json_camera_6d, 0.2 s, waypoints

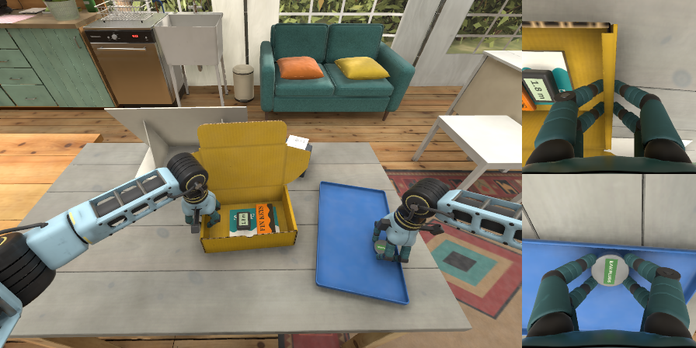R 344 205 638, -1 70 71, -13 70 -70, 35, tips 19 -24 130, 19 27 131, -19 27 131, -19 -24 130. L -161 129 663, -2 60 80, -100 6 -8, 3, tips 18 9 131, 19 -10 131, -19 -10 131, -19 9 130. Base. Head -6 46. Camera 1394, 1 -70 -71
{"right": {"position": [0.344, 0.205, 0.638], "rotation": [0.991, 0.099, -0.087, -0.132, 0.704, -0.698], "gripper": 0.035, "thumb": [0.019, -0.024, 0.130], "index": [0.019, 0.027, 0.131], "middle": [-0.019, 0.027, 0.131], "ring": [-0.019, -0.024, 0.130]}, "left": {"position": [-0.161, 0.129, 0.663], "rotation": [0.097, 0.800, -0.593, -0.995, 0.064, -0.077], "gripper": 0.003, "thumb": [0.018, 0.009, 0.131], "index": [0.019, -0.010, 0.131], "middle": [-0.019, -0.010, 0.131], "ring": [-0.019, 0.009, 0.130]}, "base": [0.000, 0.000, 0.000], "head": [-0.101, 0.800]}

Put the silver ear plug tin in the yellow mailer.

{"right": {"position": [0.334, 0.162, 0.610], "rotation": [0.991, 0.097, -0.091, -0.133, 0.704, -0.697], "gripper": 0.021, "thumb": [0.019, -0.009, 0.125], "index": [0.019, 0.003, 0.123], "middle": [-0.019, 0.002, 0.122], "ring": [-0.019, 0.000, 0.122]}, "left": {"position": [-0.161, 0.130, 0.663], "rotation": [0.094, 0.799, -0.594, -0.995, 0.061, -0.076], "gripper": 0.000, "thumb": [0.018, -0.014, 0.119], "index": [0.020, 0.028, 0.101], "middle": [-0.018, 0.028, 0.102], "ring": [-0.018, -0.028, 0.100]}, "base": [0.000, 0.000, 0.000], "head": [-0.100, 0.800]}
